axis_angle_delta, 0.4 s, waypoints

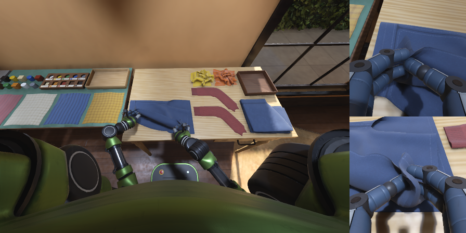R 394 -42 879, 82 0 -57, 1 -100 0, 0, tips 0 -7 141, 12 7 144, -12 8 144. L 499 276 868, 87 1 -50, 1 -100 0, 0, tips 0 4 140, 12 -6 144, -12 -7 145. Base. Head 0 62. Camera 95 0 1565, 47 0 -88, 0 -100 0

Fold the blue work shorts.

right position: 3.3 0.0 4.3; rotation: 0.01 -1.00 0.01 2.5; thumb: 0.0 2.2 -1.3; index: 0.0 -1.9 -0.9; middle: 0.0 -1.9 -1.0
left position: 2.3 0.1 2.2; rotation: 0.01 -1.00 0.00 0.6; thumb: 0.0 -2.0 -1.2; index: 0.0 1.8 -1.0; middle: 0.0 1.9 -1.0
base: 0.0 0.0 0.0
